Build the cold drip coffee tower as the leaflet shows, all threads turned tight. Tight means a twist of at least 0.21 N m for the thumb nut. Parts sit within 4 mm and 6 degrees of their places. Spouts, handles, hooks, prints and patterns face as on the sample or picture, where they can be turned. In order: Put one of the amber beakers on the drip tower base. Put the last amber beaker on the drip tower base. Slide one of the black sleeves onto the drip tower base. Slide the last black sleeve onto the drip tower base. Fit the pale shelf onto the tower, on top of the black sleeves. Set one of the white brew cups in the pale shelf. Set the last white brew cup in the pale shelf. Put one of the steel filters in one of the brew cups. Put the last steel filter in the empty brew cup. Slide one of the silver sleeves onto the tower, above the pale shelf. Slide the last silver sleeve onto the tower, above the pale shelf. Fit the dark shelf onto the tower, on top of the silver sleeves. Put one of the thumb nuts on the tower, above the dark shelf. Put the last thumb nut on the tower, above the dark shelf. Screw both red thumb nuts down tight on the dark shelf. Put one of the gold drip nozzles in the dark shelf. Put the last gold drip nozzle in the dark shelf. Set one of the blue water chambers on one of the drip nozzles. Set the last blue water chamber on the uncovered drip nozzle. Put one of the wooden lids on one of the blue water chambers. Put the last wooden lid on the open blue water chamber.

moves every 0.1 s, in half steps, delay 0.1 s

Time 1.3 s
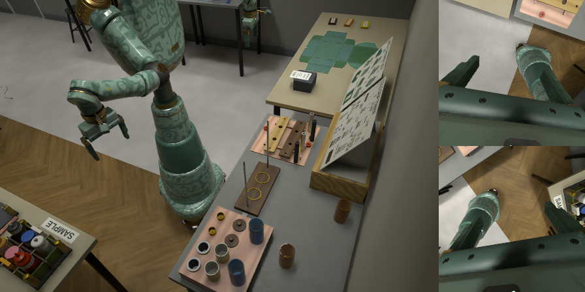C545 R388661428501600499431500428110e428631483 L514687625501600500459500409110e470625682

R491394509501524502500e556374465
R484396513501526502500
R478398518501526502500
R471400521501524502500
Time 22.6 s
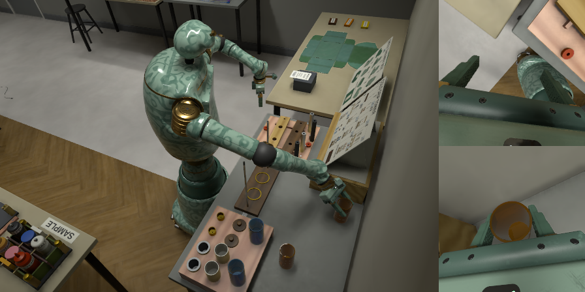C545 R598782428557564449433501426058e512703442 L523777617500600500495500400110e468703661

R497408499500508500500
R495396498500512500500
R491396500500512500500
R484402504500514500500
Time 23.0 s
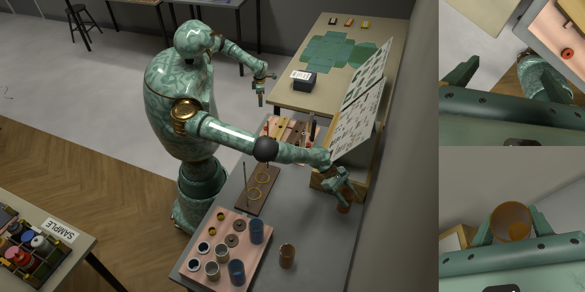C545 R597760428554564445428501431058e513684434 L523777617500600500495500400110e468703661

R472412507500516500500
R457424513500516500500
R444438517500516500500
R428454522500516500500
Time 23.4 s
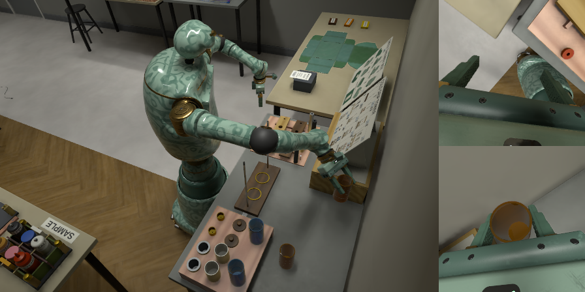C545 R590744430548564440421502438058e511673431 L523777617500600500495500400110e468703661

R415468527500516500500
R406482531500516500500
R399494535499518503500
R395498537499520503500
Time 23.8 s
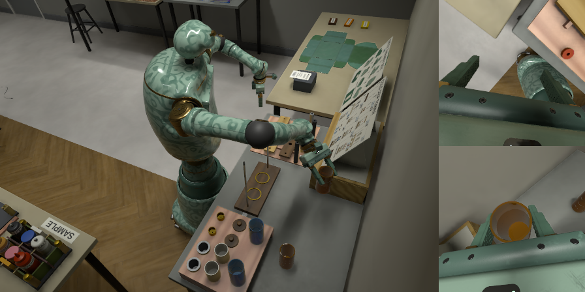C545 R571739436542564435415502447058e508663428 L523777617500600500495500400110e468703661

R395500537500520500500
R395500537500520500500e504488513
R394500538500518500500e508496516
R394502538501518502500e512500523
